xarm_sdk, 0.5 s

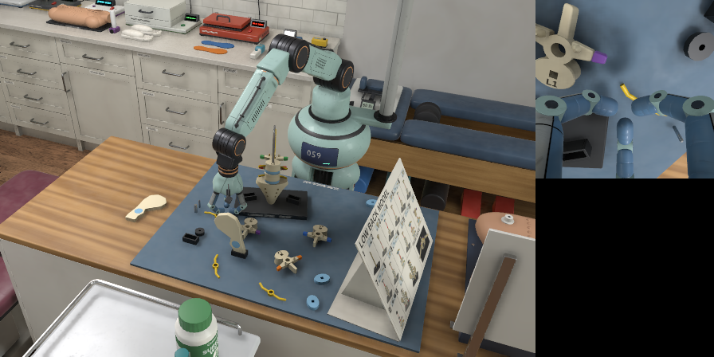R 601 -172 54, -1 -5 -100, -10 -99 5, 17, tips 0 -17 132, 14 8 133, -14 8 133. Base. Camera 1755 341 1054, -78 -26 -57, -33 94 3
arm.set_servo_cartesian([600.7, -172.2, 54.2, 177.1, 0.3, -5.5])
arm.set_gripper_position(100)
arm.move_thumb(0.0, -16.5, 132.5)
arm.move_index(14.0, 8.5, 132.7)
arm.move_middle(-14.0, 8.4, 132.8)
base.move(0.0, 0.0, 0.0)

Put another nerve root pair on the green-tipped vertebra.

arm.set_servo_cartesian([601.3, -173.5, 23.1, 177.1, 0.3, -5.5])
arm.move_thumb(0.0, -16.4, 132.5)
arm.move_index(13.7, 8.5, 132.7)
arm.move_middle(-13.7, 8.5, 132.8)
base.move(0.0, 0.1, 0.0)
